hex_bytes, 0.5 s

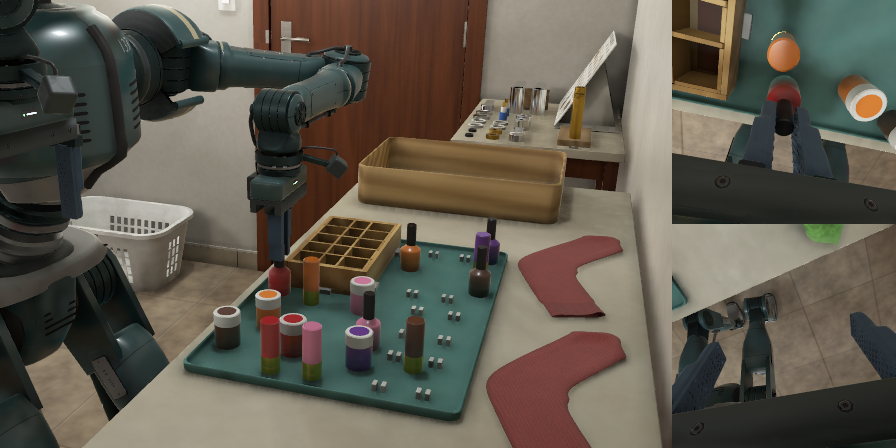R -289 251 695, 0 100 0, -46 0 -89, 110. L -77 430 1093, 0 100 0, -29 0 -96, 15. Base. Camera 520, 1 33 94, 100 -2 0

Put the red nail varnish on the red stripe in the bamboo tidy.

8008008008008008000009254A65C2800800800EAE800800800
